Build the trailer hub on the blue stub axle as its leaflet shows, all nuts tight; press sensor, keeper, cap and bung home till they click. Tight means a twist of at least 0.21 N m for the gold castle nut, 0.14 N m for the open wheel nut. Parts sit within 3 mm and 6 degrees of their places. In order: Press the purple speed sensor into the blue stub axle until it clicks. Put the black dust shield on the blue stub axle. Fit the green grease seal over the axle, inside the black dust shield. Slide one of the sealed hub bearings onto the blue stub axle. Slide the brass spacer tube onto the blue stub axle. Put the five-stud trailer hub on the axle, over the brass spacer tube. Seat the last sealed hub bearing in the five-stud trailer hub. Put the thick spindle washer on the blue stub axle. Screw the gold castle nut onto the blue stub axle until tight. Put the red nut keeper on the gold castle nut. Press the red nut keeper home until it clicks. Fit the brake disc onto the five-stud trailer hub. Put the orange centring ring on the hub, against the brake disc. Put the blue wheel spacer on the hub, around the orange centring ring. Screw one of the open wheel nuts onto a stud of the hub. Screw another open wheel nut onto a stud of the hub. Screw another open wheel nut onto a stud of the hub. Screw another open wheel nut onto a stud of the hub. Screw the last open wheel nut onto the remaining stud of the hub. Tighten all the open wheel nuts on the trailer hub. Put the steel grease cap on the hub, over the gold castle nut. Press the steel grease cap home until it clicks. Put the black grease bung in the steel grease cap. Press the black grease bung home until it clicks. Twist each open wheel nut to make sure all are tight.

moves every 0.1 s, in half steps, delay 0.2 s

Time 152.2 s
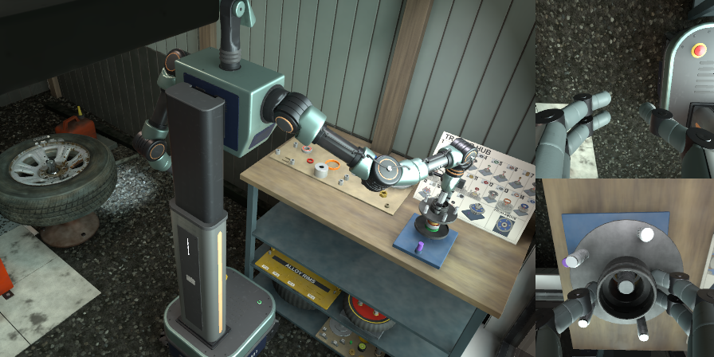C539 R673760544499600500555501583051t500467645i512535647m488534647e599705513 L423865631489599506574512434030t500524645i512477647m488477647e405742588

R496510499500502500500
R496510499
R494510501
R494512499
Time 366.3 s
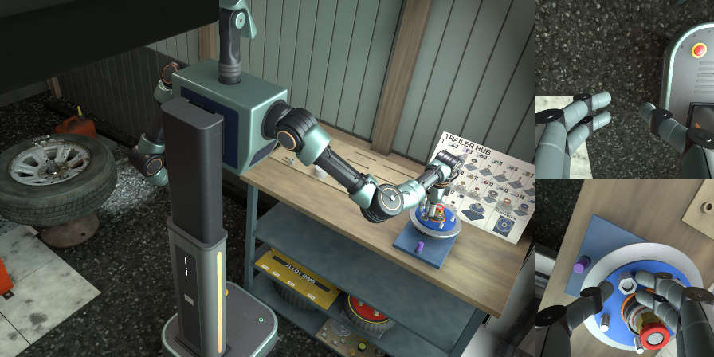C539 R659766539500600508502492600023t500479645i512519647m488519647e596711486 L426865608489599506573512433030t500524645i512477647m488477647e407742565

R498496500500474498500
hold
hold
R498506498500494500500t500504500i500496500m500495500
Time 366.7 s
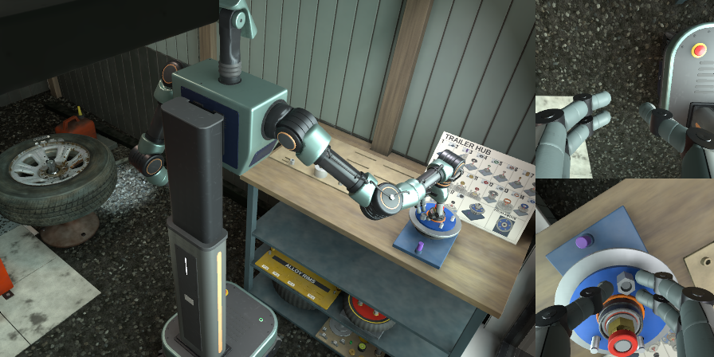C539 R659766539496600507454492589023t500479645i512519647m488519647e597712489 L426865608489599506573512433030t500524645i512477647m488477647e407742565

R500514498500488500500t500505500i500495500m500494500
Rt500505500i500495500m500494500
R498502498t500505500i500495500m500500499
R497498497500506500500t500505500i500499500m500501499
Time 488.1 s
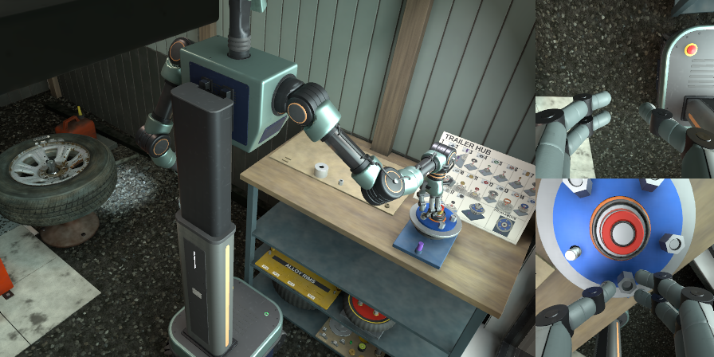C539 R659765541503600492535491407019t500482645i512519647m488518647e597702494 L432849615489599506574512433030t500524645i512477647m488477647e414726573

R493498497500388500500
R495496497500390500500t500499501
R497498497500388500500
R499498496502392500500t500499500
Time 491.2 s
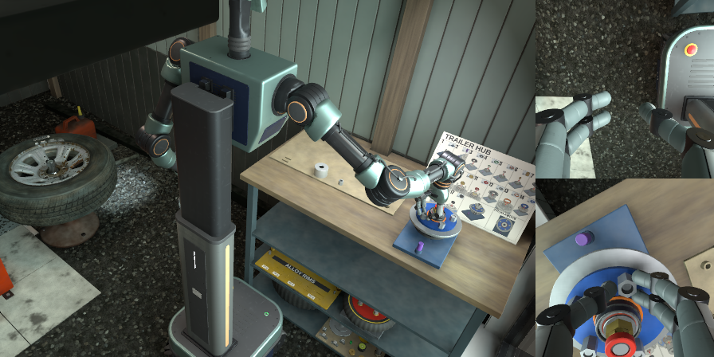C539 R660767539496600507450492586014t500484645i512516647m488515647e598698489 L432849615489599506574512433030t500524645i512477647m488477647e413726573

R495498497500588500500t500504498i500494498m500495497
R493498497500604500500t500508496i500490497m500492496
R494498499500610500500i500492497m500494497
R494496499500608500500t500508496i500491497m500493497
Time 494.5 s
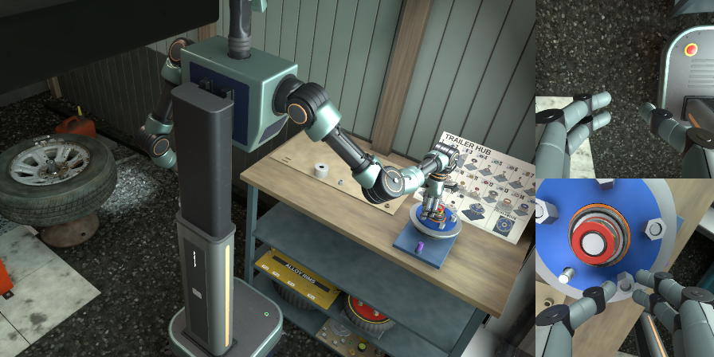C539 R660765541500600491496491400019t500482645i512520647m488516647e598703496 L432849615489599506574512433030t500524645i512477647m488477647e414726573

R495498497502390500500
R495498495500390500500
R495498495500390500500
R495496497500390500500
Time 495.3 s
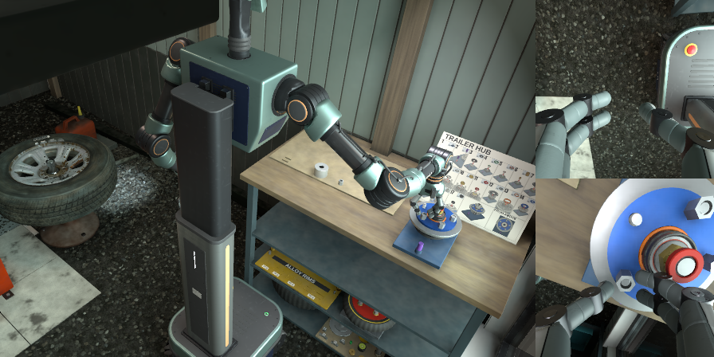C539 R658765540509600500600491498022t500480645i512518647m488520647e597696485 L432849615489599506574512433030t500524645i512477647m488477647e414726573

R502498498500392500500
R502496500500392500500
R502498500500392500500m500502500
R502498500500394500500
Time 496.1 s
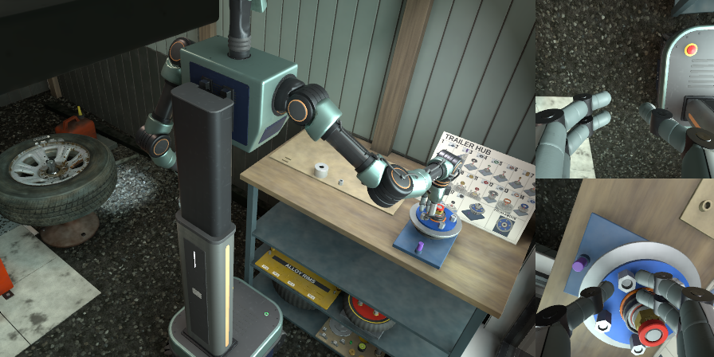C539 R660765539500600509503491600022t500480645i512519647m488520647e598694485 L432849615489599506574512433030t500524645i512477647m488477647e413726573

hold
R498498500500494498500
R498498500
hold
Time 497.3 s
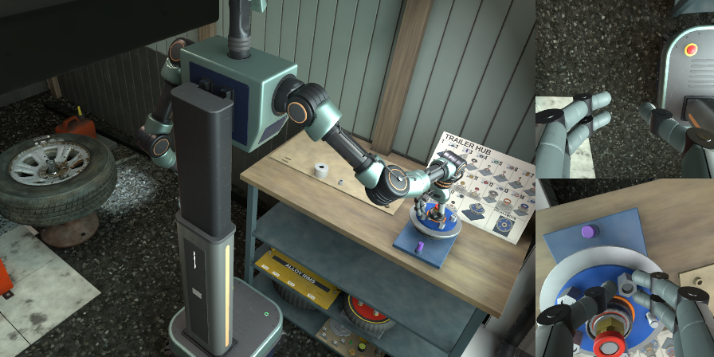C539 R660767540494600506431491571014t500484645i512516647m488515647e599698491 L432849615489599506574512433030t500524645i512477647m488477647e414726573

R497498497500528500500t500502499i500495499m500496499
R496498499500566500500t500505497i500492497m500492497
R496498499500596500500i500492497m500491497
R495498497500608500500t500507497
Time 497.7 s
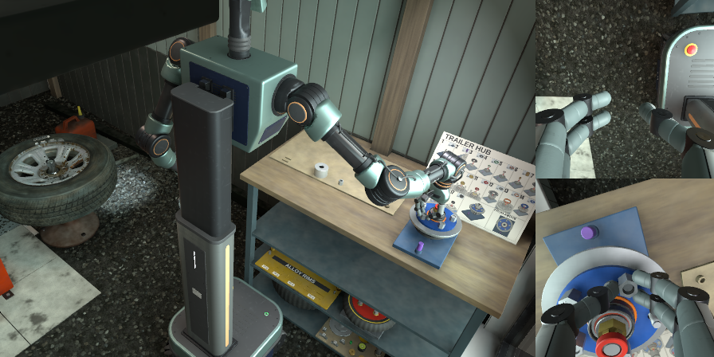C539 R660767539495600507440491580012t500486645i512515647m488515647e598698490 L432849615489599506574512433030t500524645i512477647m488477647e414726573

R495498497500606500500t500508497i500492498
R496498499500606500500t500509496i500492497m500492497
R496498499500606500500
R496498499500604500500
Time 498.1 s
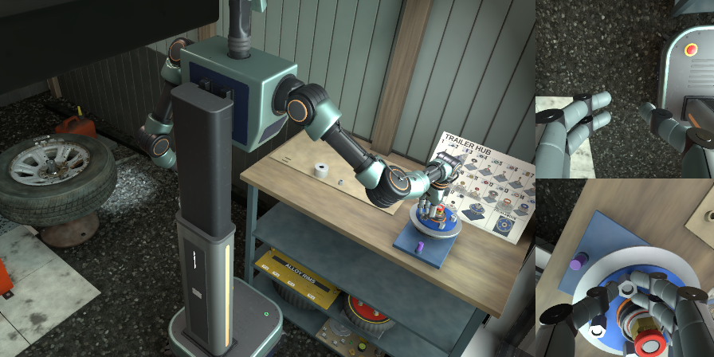C539 R659767539501600508512492599010t500487645i512514646m488514646e598696486 L432849615489599506574512433030t500524645i512477647m488477647e413726573

R496498501500608500500
R496498501500610500500
R497498503500612500500
R498498502500610500500
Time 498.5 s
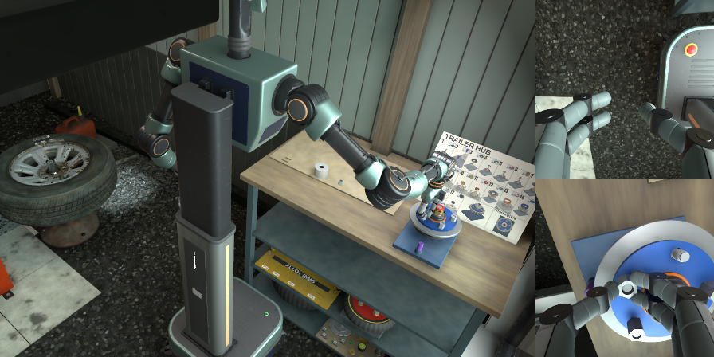C539 R659767540507600505577491563010t500487645i512514646m488513646e597695484 L432849615489599506574512433030t500524645i512477647m488477647e413726573

R498498502500612500500
R498498502500612500500
R500498502500612500500
R500498502500612500500
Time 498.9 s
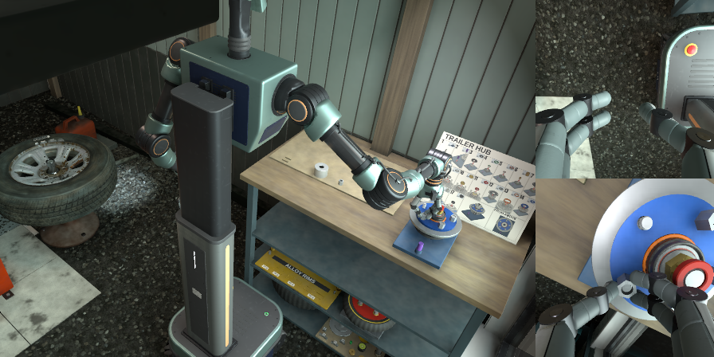C539 R659768540508600499599491489010t500486645i512513646m488513646e596698486 L432849615489599506574512433030t500524645i512477647m488477647e413726573

R500498502500610500500
R500498502500610500500
R502498500500612500500
R502498500500610500500
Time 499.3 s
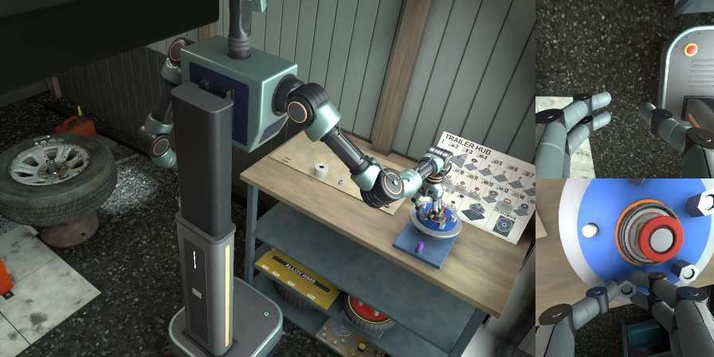C539 R659768541505600493561492421010t500486645i512513646m488513646e596702492 L432849615489599506574512433030t500524645i512477647m488477647e413726573

R502498500498612500500
R502498500498608500500
R502498498500602498500
R502496498500566498500
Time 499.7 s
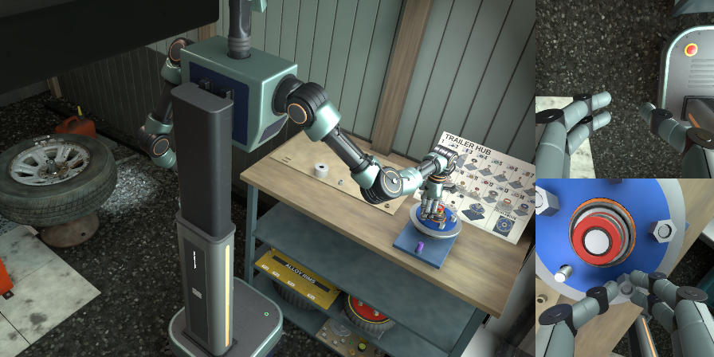C539 R659768541498600491485491401010t500486645i512513646m488513646e597704497 L432849615489599506574512433030t500524645i512477647m488477647e414726573

R500496498500526500500
hold
hold
R498496498t500507497i500495498m500495498
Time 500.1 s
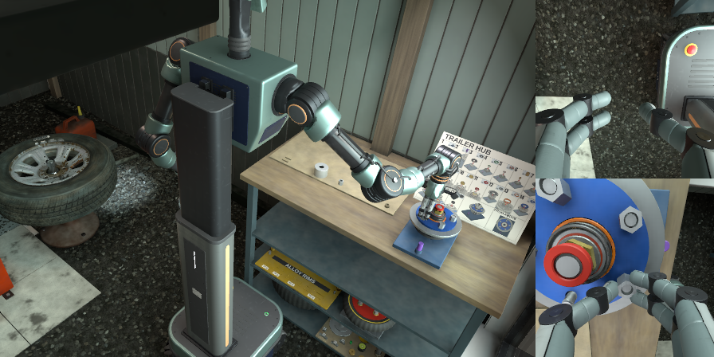C539 R660768541495600493448491415010t500486645i512513646m488513646e598704499 L432849615489599506574512433030t500524645i512477647m488477647e413726573

R496494499500496498500t500502499i500498499m500498499
R496488499500478498500t500499500i500501500m500501500
R496484501500454500500t500498500i500502500m500502500
R496484501500424500500t500497500i500503500m500504500
R496490501500402500500i500503500
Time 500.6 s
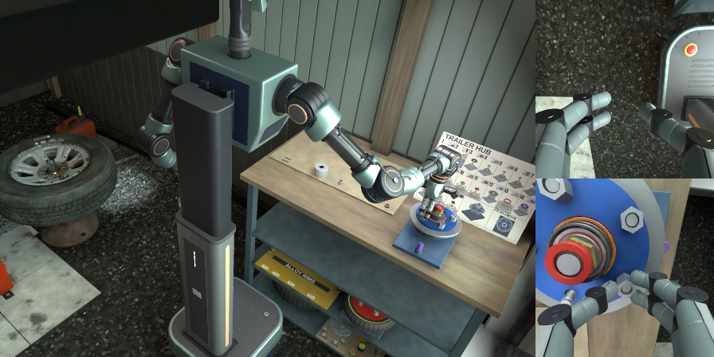C539 R660767541496600492454491412012t500484645i512514646m488513646e598704498 L432849615489599506574512433030t500524645i512477647m488477647e413726573

R494496501500394500500i500503500m500503500
R494498499500392500500t500498500i500503500m500503500
R493498497500388500500
R493498497500388502500
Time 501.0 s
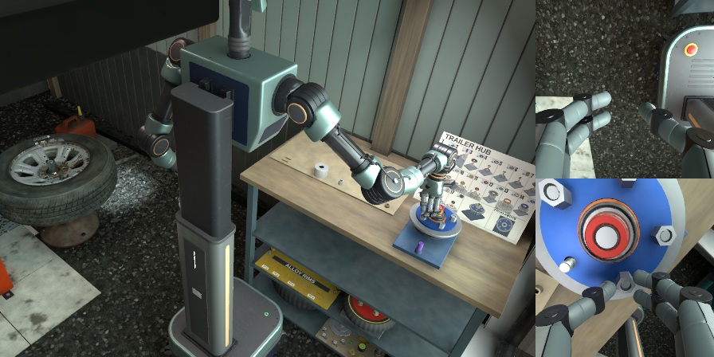C539 R659765541501600491515491402018t500482645i512517646m488517646e597703495 L432849615489599506574512433030t500524645i512477647m488477647e414726573

R495498497500390500500t500499501
R497498497502390500500i500501501
R497498497502390500500
R497498497500390500500
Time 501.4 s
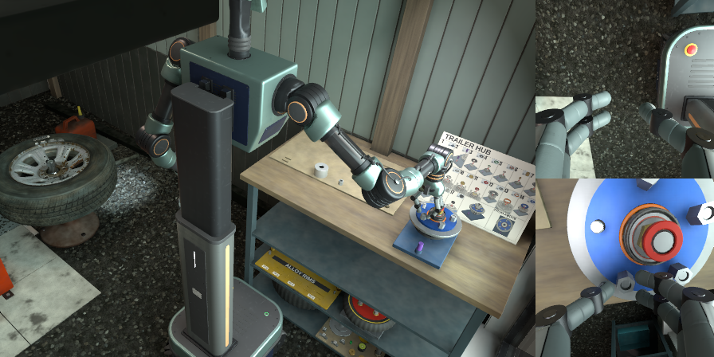C539 R659765541507600495582491443022t500480645i512519646m488519646e597700490 L432849615489599506574512433030t500524645i512477647m488477647e414726573

R497496497500388500500
R500496500500388500500
R502498498500390500500
R502498498500392500500
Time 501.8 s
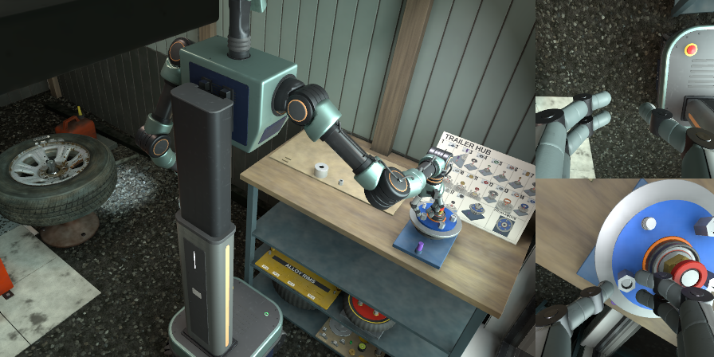C539 R658765540509600502598491518022t500480646i512519647m488519646e597695484 L432849615490599506574512433030t500524645i512477647m488477647e414726573

R500498498500392500500m500502501
R502498498500394500500m500503501
R502498500500394500500m500501501
R502498502500394500500
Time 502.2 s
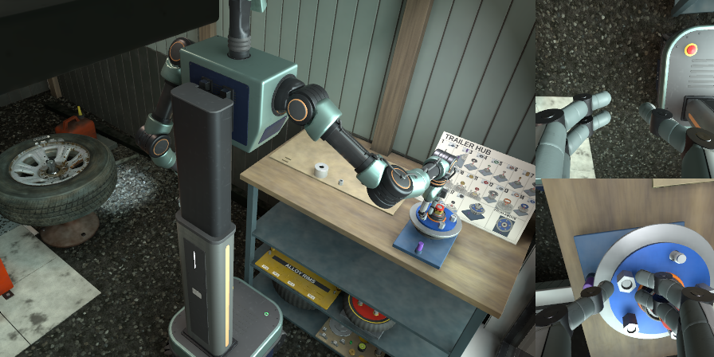C539 R659765539505600507556491583022t500480646i512519647m488518646e598693483 L432849615489599506574512433030t500524645i512477647m488477647e414726573

R500498500500392500500
R500496500500392500500
R500498500500424498500
R498498502500468498500
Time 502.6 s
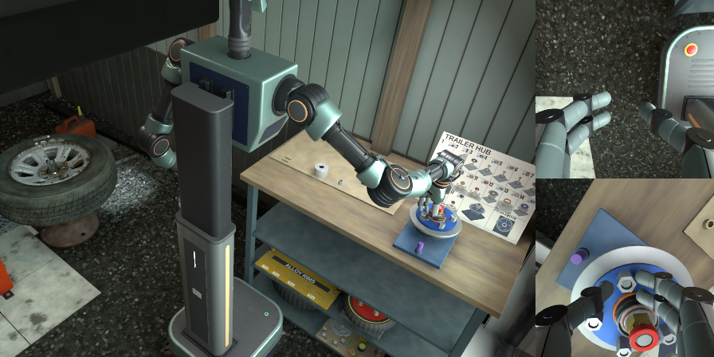C539 R660765539498600509484491598023t500480646i512519647m488520647e598695486 L432849615489599506574512433030t500524645i512477647m488477647e413726573

hold
hold
hold
R498498498
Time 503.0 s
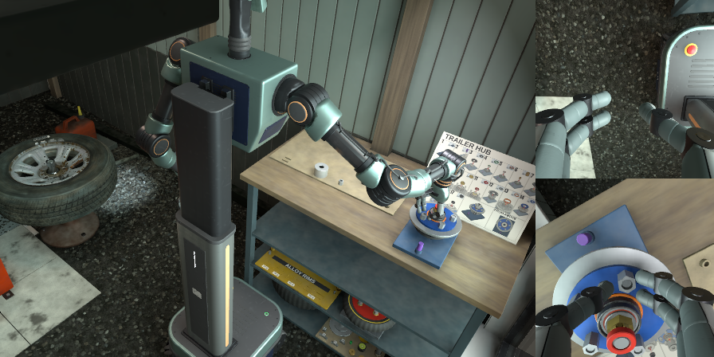C539 R660765539496600507452492587023t500480646i512519647m488520647e599696488 L432849615489599506574512433030t500524645i512477647m488477647e413726573

hold
R497498497
hold
R498498498
R498498500
hold
R498502500500498500500t500506500i500494500m500494500
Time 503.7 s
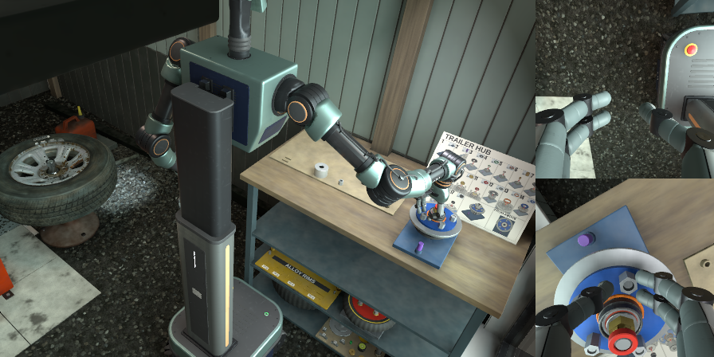C539 R660765539496600507452492587023t500480646i512519647m488520647e599696488 L432849615489599506574512433030t500524645i512477647m488477647e413726573

R498508500500490500500
R496512501500486500500t500506500i500494500m500494500
R496508501500490500500t500506499i500499499m500499499
R498504498500498500500t500504499
R497500497500508500500t500504498i500496498m500495498
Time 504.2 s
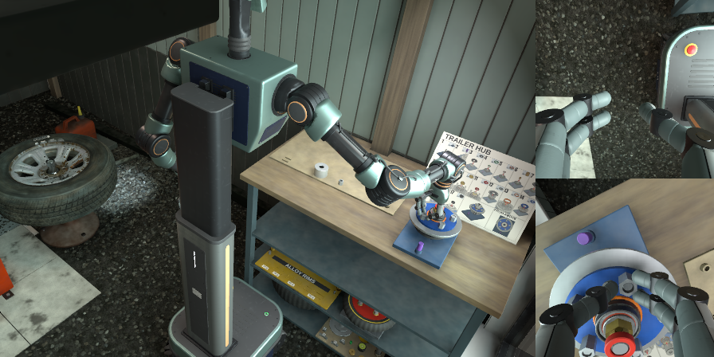C539 R660767539496600507447491584013t500485646i512515647m488515647e598698489 L432849615489599506574512433030t500524645i512477647m488477647e413726573

R498500498500528500500t500508497i500492498m500492498
R496498499500564500500t500511495i500490497m500489497
R495498497500592500500
R495498497500602500500
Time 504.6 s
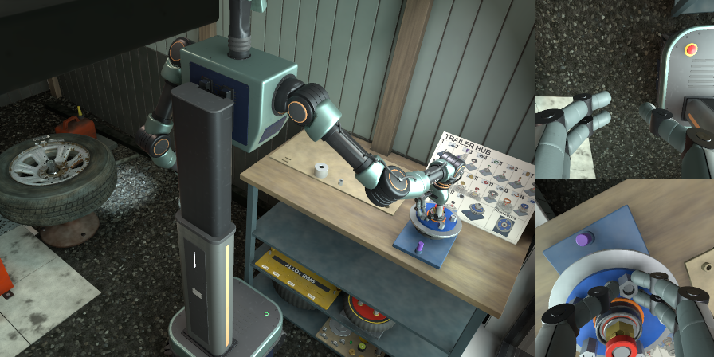C539 R660768539496600508453491588011t500487645i512515646m488515647e598698489 L432849615489599506574512433030t500524645i512477647m488477647e414726573

R496498499500604500500
R496498499500606500500
R496498499500608500500
R496498501498606500500
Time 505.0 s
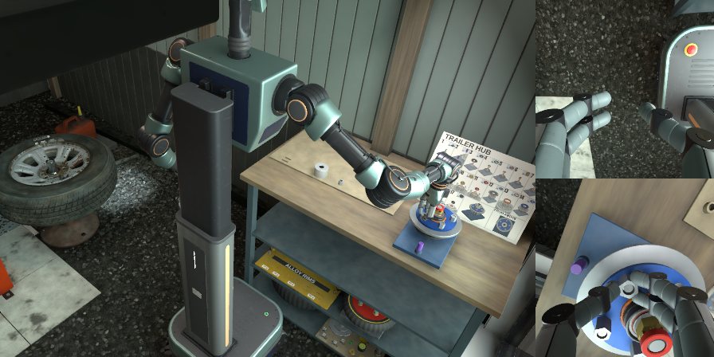C539 R659768539502600509520491598009t500488645i512514646m488514647e597695485 L432849615489599506574512433030t500524645i512477647m488477647e413726573

R498498500498608500500
R498498500500614500500
R498498500500616500500
R500498500500616500500
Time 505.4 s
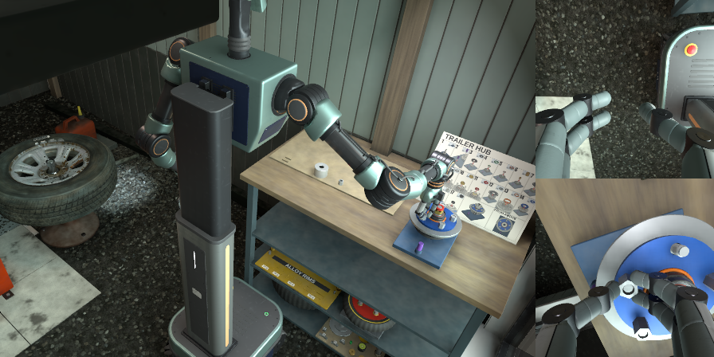C539 R658768540507600504583492556009t500488645i512514646m488514647e597696484 L432849615489599506574512433030t500524645i512477647m488477647e413726573

R500498500500616500500
R500498500498618500500
R500498500498616500500
R502498500498616500500
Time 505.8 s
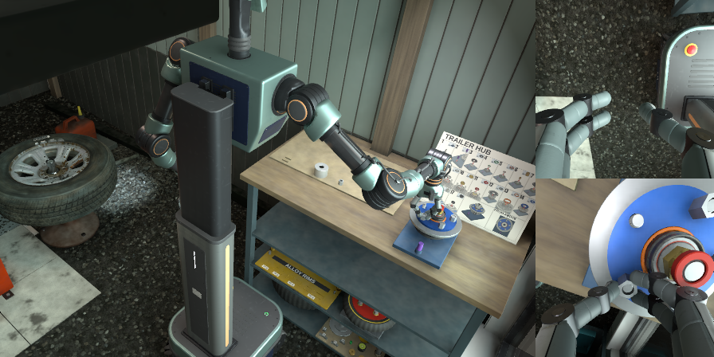C539 R658768540508600499597492475009t500487645i512514646m488514647e596699487 L432849615489599506574512433030t500524645i512477647m488477647e413726573

R502500498500616500500
R502498498500616498500
R502498498498618500500
R502498498498618500500
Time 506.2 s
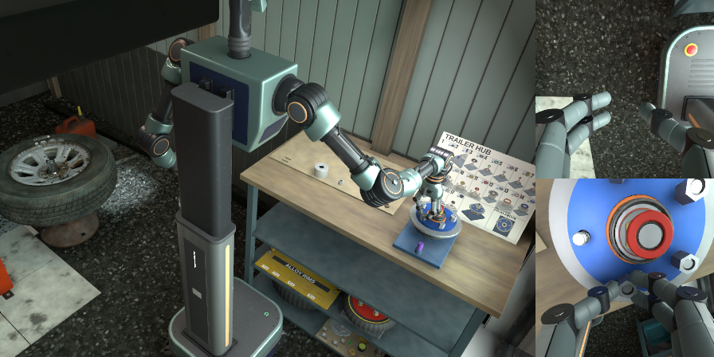C539 R659768541504600493547492412009t500487645i512513646m488513647e596703494 L432849615489599506574512433030t500524645i512477647m488477647e414726573

R501498496500616500500
R501498496500588500500
R499498496500542500500
hold
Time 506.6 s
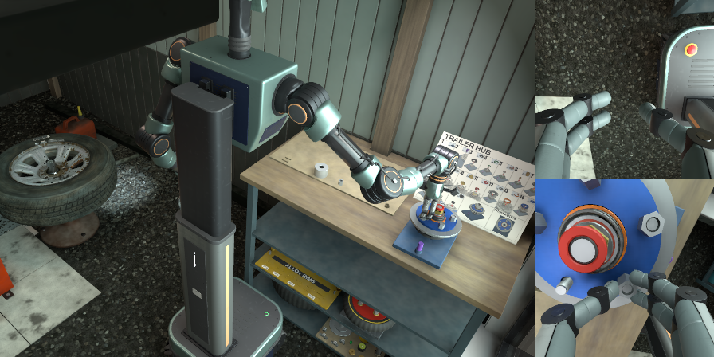C539 R660768541497600492465492407009t500487645i512513646m488513647e598704498 L432849615489599506574512433030t500524645i512477647m488477647e414726573

hold
R495498497t500507497i500495498m500495498
R495496497500496500500t500502499i500499499m500498499
R493490497500478500500t500499500i500501500m500501500
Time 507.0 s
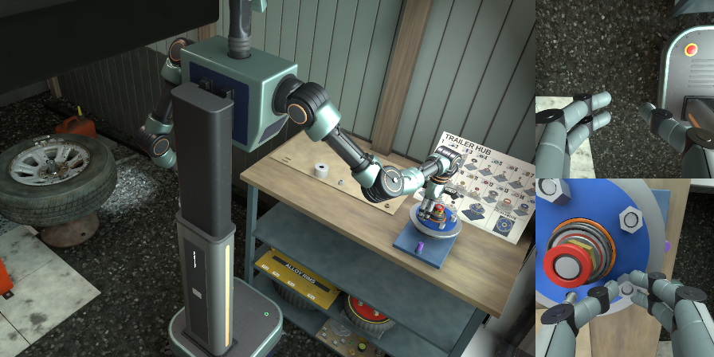C539 R660768541496600493448492415009t500487645i512513646m488513647e598704498 L432849615489599506574512433030t500524645i512477647m488477647e414726573

R494484499500452500500t500498500i500503500m500503500
R494484501500420500500t500498499i500504500m500504500
R496490501500396500500t500497499i500505500m500505500
R496496499500386500500t500496500
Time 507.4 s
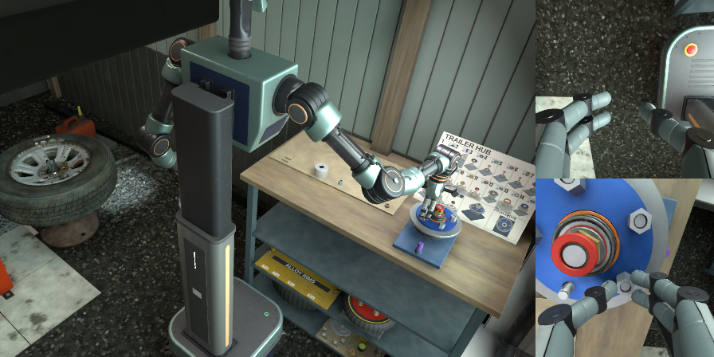C539 R659766541497600492469492405015t500483646i512515646m488515647e598703497 L432849615489599506574512433030t500524645i512477647m488477647e414726573

R496496499500386500500
R493498497500382500500t500499500
R494498499502382500500
R495496497502384500500
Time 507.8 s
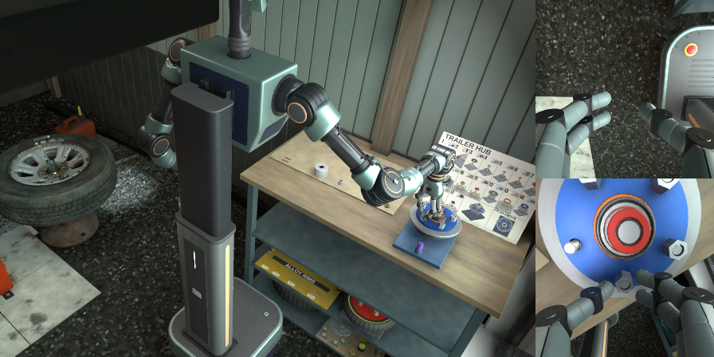C539 R659766540504600492548491413022t500479645i512519646m488519647e597702494 L432849615489599506574512433030t500524645i512477647m488477647e413726573

R495496497500384500500
R497498495500382500500
R497498497500384500500
R499498496500388500500
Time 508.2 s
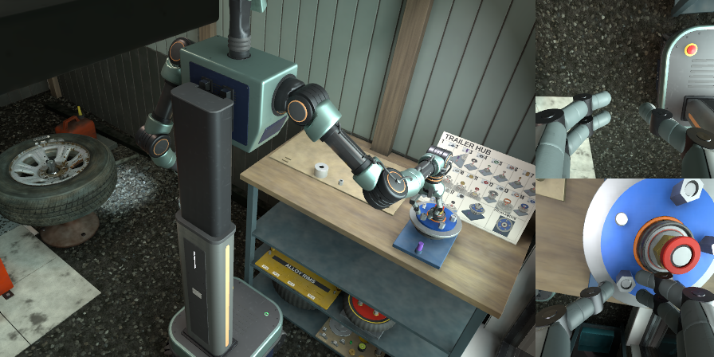C539 R658766540508600498597492478022t500480645i512519646m488519647e597699487 L432849615489599506574512433030t500524645i512477647m488477647e414726573

R500498498500388500500
R502498498500390500500
R502496498500392500500
R500498498500426500500
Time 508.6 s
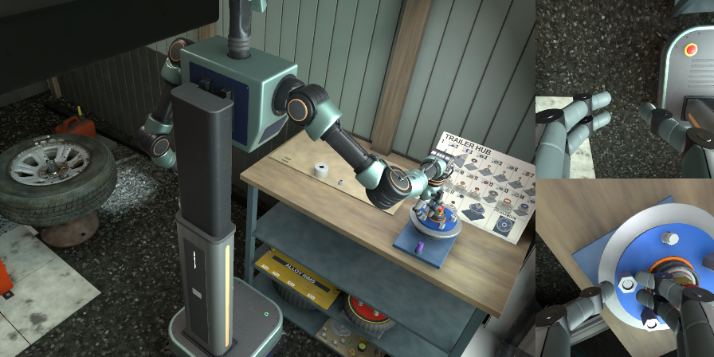C539 R659766539507600504582492556022t500480645i512519646m488518647e597694483 L432849615489599506574512433030t500524645i512477647m488477647e413726573

R500498500500466500500
R498498500
hold
Rt500502500i500499500m500498500
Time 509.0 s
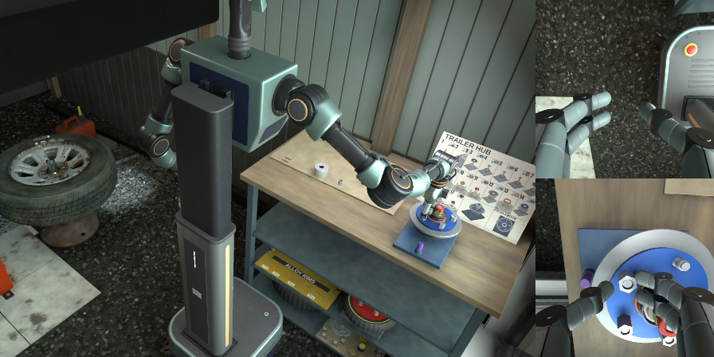C539 R659766539505600507551492586022t500480645i512519646m488519647e598693483 L432849615489599506574512433030t500524645i512477647m488477647e413726573

R498504500500496500500t500504500i500496500m500495500
R498512500500488500500t500504500
R498512502500488500500t500504500i500496500m500495500
R498504500t500504500i500502500m500499500
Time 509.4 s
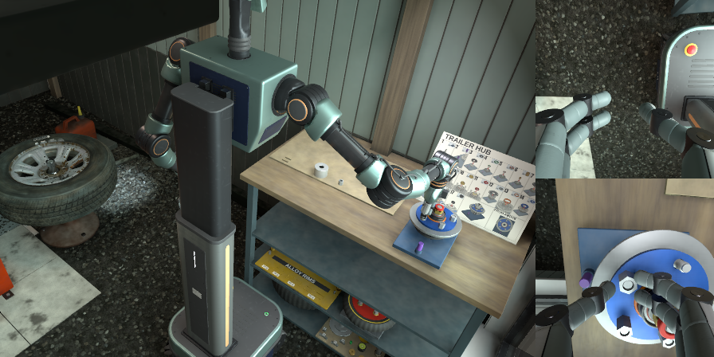C539 R659767539504600507549492587017t500482645i512517646m488516647e598694483 L432849615489599506574512433030t500524645i512477647m488477647e413726573

R498500498500504500500t500504500m500501500
R498498498500514500500t500501500i500498500m500498500
R496498501500546500500t500504498i500494499m500494498
R494498501500582500500t500507497i500491498m500491497
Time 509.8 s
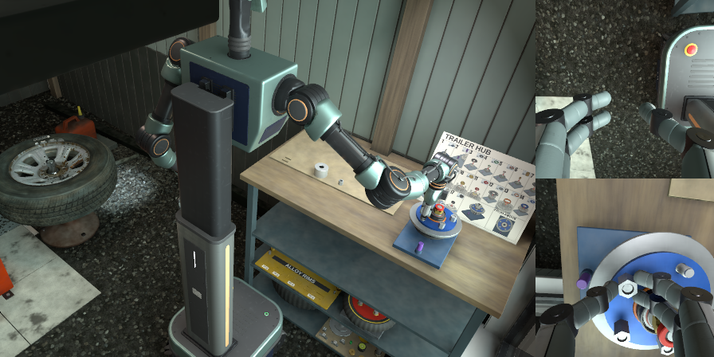C539 R659768539504600507548492588014t500486645i512518646m488516647e597695484 L432849615489599506574512433030t500524645i512477647m488477647e414726573

R496498501500600500500t500506497i500494498m500494498
R497498503500604500500t500507497i500493498m500494498
R497498503500608500500t500506498m500495499
R497498503500608500500m500496499
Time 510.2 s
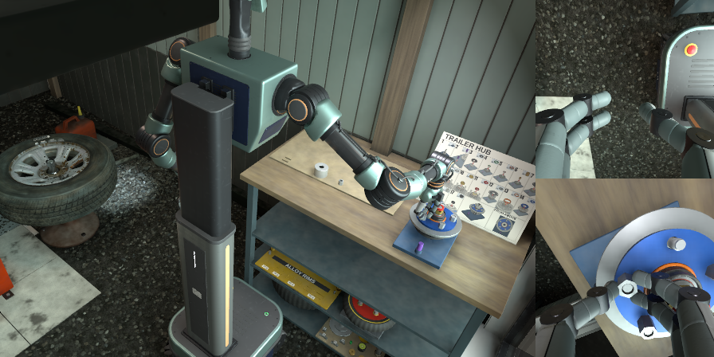C539 R659768540507600504588492547011t500486645i512516646m488513646e597696484 L432849615489599506574512433030t500524645i512477647m488477647e414726573

R498498502500608500500
R500498502498608500500t500507497m500494498
R500498502498608500500m500495498
R500498502500608500500t500506497i500495498
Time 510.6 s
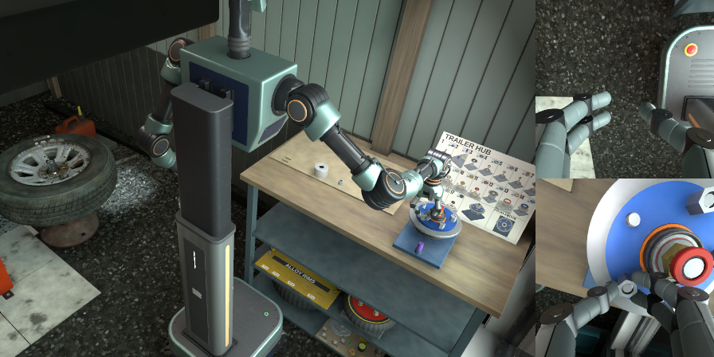C539 R658768540508600498596491472010t500486645i512515647m488513647e596699487 L432849615490599506574512433030t500524645i512477647m488477647e413726573

R502498500500606500500
R502498500500604500500
R500498500500574500500
R500498500500534498500t500509497i500495498
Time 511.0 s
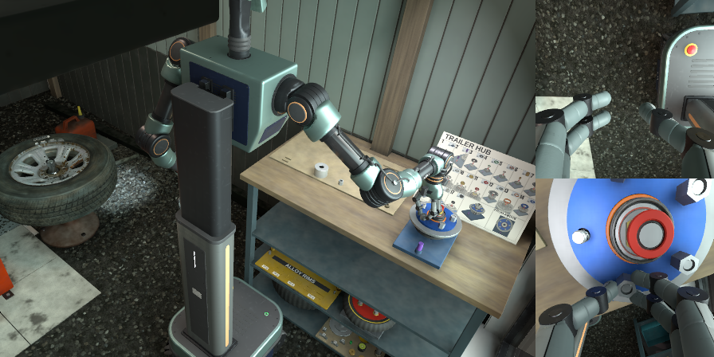C539 R659768540504600493550492414011t500485645i512515646m488512646e596703493 L432849615489599506574512433030t500524645i512477647m488477647e413726573

hold
Rt500510496i500494498m500495498
R500498498500498500500t500510496i500493498m500494498
R500498492500488500500
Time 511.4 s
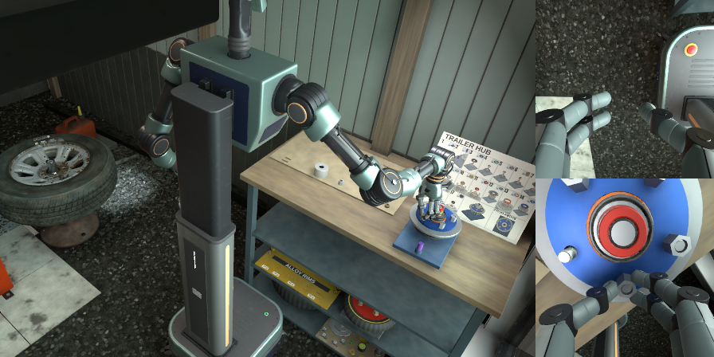C539 R659768541502600492527491404010t500486645i512515646m488512646e596704495 L432849615489599506574512433030t500524645i512477647m488477647e413726573

R503498485500474500500
R509498476500460500500m500495498
R516498468500450500500
R521498465500444498500t500510496m500495498
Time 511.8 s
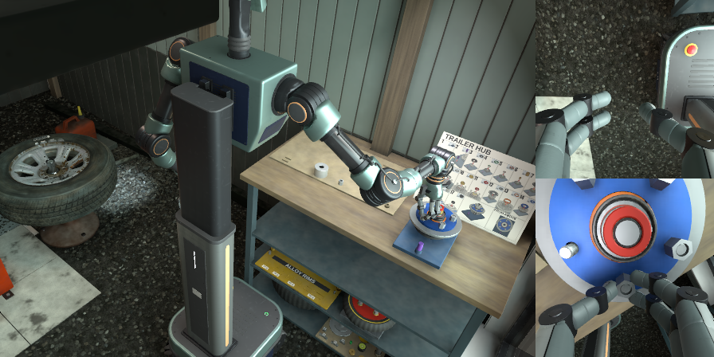C539 R659768540503600492539492408007t500486645i512512646m488510646e596703494 L431849615490599506574512433030t500524645i512477647m488477647e413726573

R527498463500438498500
R530498469500436500500
R535498474500436500500i500497499
R537498480500438498500
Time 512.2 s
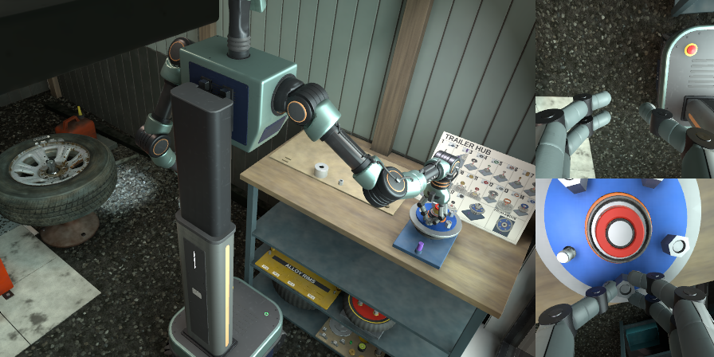C539 R663768534506600494572492431009t500485645i512511646m488510646e597699490 L431849615490599506574512433030t500524645i512477647m488477647e413726573

R535498484500444498500
R534498488500452498500
R529500494500460498500
R520500498500474498500t500513495i500494497m500496498
